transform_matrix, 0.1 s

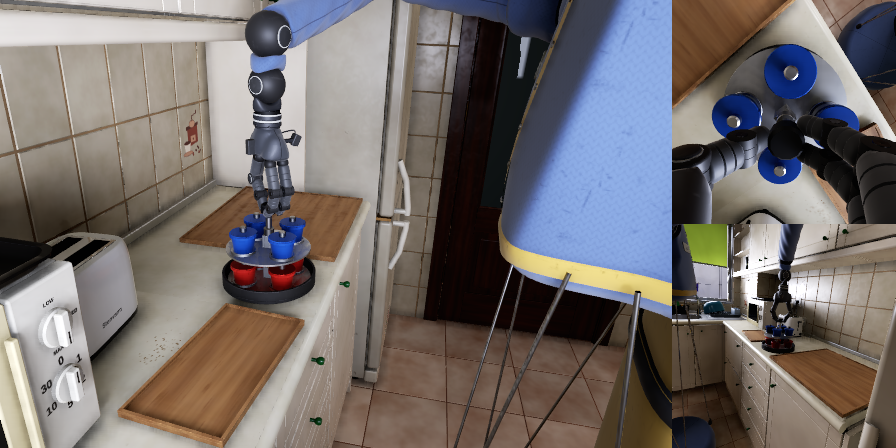R 677 -114 1092, 0 0 -100, -87 50 0, 24, tips 0 -24 176, 15 22 177, -15 23 178. Base. Camera 155 759 1462, 35 -86 -38, -92 -39 4
matrix: -0.496 -0.868 -0.001 0.677 -0.868 0.496 0.003 -0.114 -0.002 0.002 -1.000 1.092; gripper: 0.024; thumb: 0.000 -0.024 0.176; index: 0.015 0.022 0.177; middle: -0.015 0.023 0.178
base: 0.000 0.000 0.000

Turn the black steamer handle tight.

matrix: -0.818 -0.575 0.000 0.675 -0.575 0.818 0.004 -0.113 -0.002 0.003 -1.000 1.091; gripper: 0.009; thumb: 0.000 -0.004 0.168; index: 0.015 0.007 0.172; middle: -0.015 0.009 0.173
